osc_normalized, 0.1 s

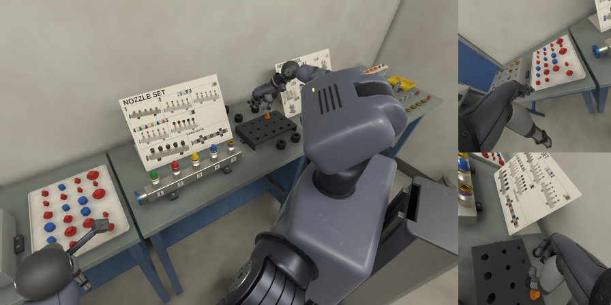R 455 -488 131, -1 0 -100, 94 33 0, 14, tips 17 26 106, 17 67 108, 7 43 74, -10 40 66, -22 39 60. L 470 389 168, 0 0 -100, -100 0 0, 96, tips 15 12 123, 21 -106 124, 4 -106 125, -13 -107 122, -28 -104 102. Base. Camera 56 359 761, 39 -60 -70, -83 -56 1

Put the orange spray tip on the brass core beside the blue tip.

[-0.007, -0.133, -0.068, 0.000, 0.000, 0.000, 0.71, 0.000, 0.000, 0.000, 0.000, 0.000, 0.000, 0.000, 0.000, 0.000, 0.000, 0.000, 0.000, 0.000, 0.000, 0.000, 0.000, 0.000, 0.000, 0.000, 0.000, 0.000, -1.00, 0.000, 0.000, 0.000, 0.000, 0.000, 0.000, 0.000, 0.000, 0.000, 0.000, 0.000, 0.000, 0.000, 0.000, 0.000, 0.000, 0.000, 0.000]
